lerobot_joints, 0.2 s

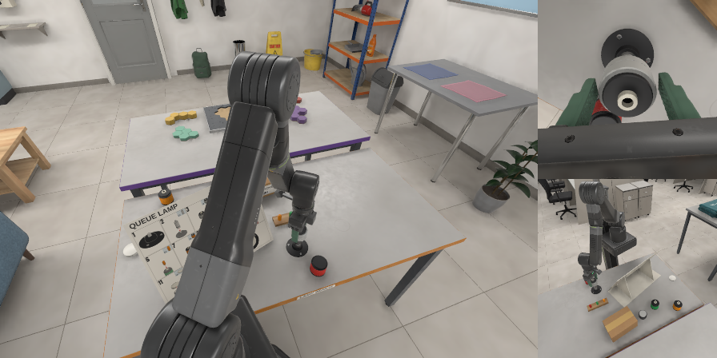R joints 53 53 96 0 31 -83, 283 -404 106, 0 0 -100, 50 -87 0, 65. Torso joints 528. Base. Head -31 43. Camera -98 -46 834, 62 -38 -68, -52 -85 0
{"j1.pos": 52.9, "j2.pos": 53.2, "j3.pos": 96.1, "j4.pos": -0.1, "j5.pos": 30.7, "j6.pos": -82.7, "grip.pos": 59, "t1.pos": 527.6, "forward.pos": 0.0, "left.pos": 0.0, "turn_left.pos": 0.0, "pan.pos": -31.5, "tilt.pos": 42.9}

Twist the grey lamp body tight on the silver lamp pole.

{"j1.pos": 52.9, "j2.pos": 53.2, "j3.pos": 96.2, "j4.pos": 0.1, "j5.pos": 30.3, "j6.pos": -83.0, "grip.pos": 55, "t1.pos": 527.6, "forward.pos": -0.3, "left.pos": -0.1, "turn_left.pos": 0.0, "pan.pos": -31.5, "tilt.pos": 42.9}
